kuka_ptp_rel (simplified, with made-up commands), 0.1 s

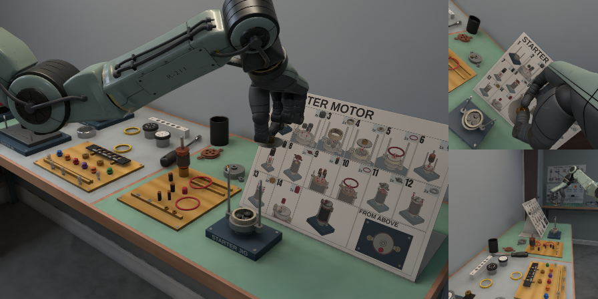R joints 3 48 70 35 -100 -58, 762 83 241, 1 0 -100, 40 91 1, 3, tips 22 40 129, 25 69 131, 8 54 76, -13 51 67. Torso joints 733. Base. Camera 764 -689 580, -10 90 -42, 99 11 -1

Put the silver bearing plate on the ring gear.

PTP_REL {A1 -0.21, A2 0.10, A3 -0.57, A4 1.28, A5 -1.71, A6 -3.02}
GRIP(0.0)
